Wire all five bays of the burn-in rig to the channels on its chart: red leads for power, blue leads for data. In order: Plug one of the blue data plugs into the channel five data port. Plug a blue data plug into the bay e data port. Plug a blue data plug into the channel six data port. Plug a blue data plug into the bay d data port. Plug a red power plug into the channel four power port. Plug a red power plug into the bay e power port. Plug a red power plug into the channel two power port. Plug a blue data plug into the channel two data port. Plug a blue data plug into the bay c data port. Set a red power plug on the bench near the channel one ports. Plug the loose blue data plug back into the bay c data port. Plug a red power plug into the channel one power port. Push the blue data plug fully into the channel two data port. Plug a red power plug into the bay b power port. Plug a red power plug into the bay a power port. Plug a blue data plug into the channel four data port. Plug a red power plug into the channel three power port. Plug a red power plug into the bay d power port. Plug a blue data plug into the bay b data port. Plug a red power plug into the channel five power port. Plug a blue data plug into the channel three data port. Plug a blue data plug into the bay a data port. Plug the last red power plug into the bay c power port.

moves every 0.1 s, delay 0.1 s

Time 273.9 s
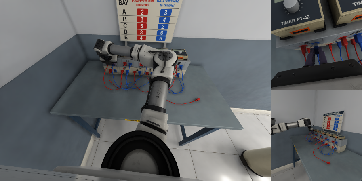C550 R458606412505585553600499492014e532552334 E505550

R502501512
R502501511
R501501510
R501501507
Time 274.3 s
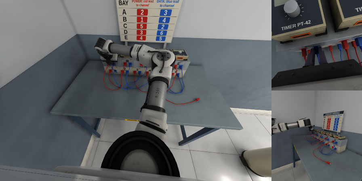C550 R459606414505585552600499492014e531552335 E505550

hold
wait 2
R501501503
R501501499
hold
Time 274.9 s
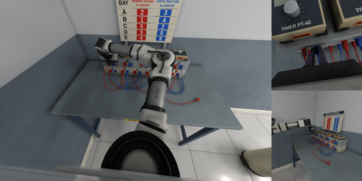C550 R459606414505585552600499492014e531552334 E505550

R500501499
hold
hold
R501501499499500500515
R501501499499500500514
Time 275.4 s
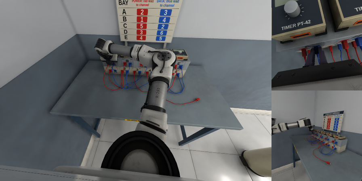C550 R459606414505584553600500492014e532552334 E505550

hold
hold
hold
hold
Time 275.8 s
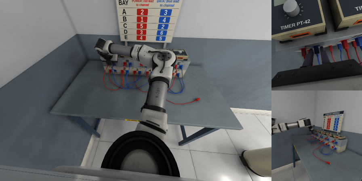C550 R459606414505585553600500492028e532552334 E505550

R501495498500501500500
R502486494501502500500
R509479489501506500500
R519476485502511500500
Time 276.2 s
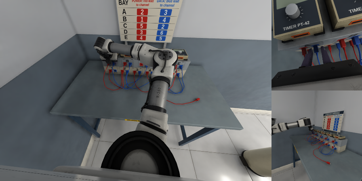C550 R460602412506584553599500490028e532551333 E505550

R531480483502514500500
R541488481501515499500
R548496480501514499500e533504486
R550500479501511500500e538510484
